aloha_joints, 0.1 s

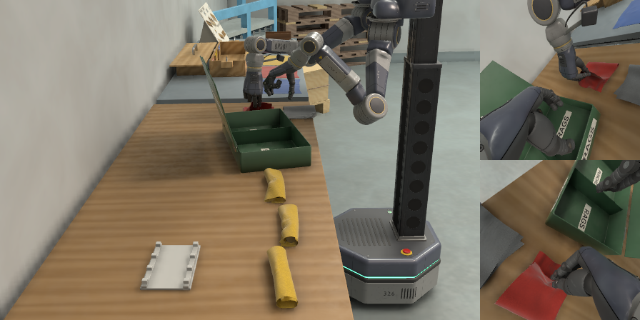R joints -24 69 -28 36 32 -92 -50, 551 98 899, 6 -45 -89, 2 89 -45, 0, tips 16 43 125, 25 48 125, 7 49 127, -10 43 56, -22 41 51. L joints 66 46 -49 113 60 -94 -11, 458 274 987, 8 -4 -100, -88 47 -9, 64, tips 15 -7 125, 24 -86 125, 6 -86 125, -10 -40 66, -22 -39 59. Torso joints 564. Base. Camera 478 2236 1542, 6 -92 -38, -100 -5 -4
[1.155, 0.797, -0.855, 1.964, 1.049, -1.633, -0.200, 0.67, 0.015, -0.007, 0.125, 0.024, -0.086, 0.125, 0.006, -0.086, 0.125, -0.010, -0.040, 0.066, -0.022, -0.039, 0.059, -0.421, 1.201, -0.480, 0.637, 0.554, -1.611, -0.872, 0.00, 0.016, 0.043, 0.125, 0.025, 0.048, 0.125, 0.007, 0.049, 0.127, -0.010, 0.043, 0.056, -0.022, 0.041, 0.051, 0.564, 0.000, 0.000, 0.000]

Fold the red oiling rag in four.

[1.154, 0.797, -0.855, 1.964, 1.049, -1.633, -0.200, 0.67, 0.015, -0.007, 0.125, 0.024, -0.086, 0.125, 0.006, -0.087, 0.125, -0.010, -0.040, 0.066, -0.022, -0.039, 0.059, -0.461, 1.216, -0.503, 0.576, 0.527, -1.577, -0.858, 0.00, 0.020, 0.080, 0.106, 0.018, 0.032, 0.117, 0.004, 0.031, 0.114, -0.010, 0.043, 0.056, -0.021, 0.041, 0.051, 0.564, 0.000, 0.000, 0.000]
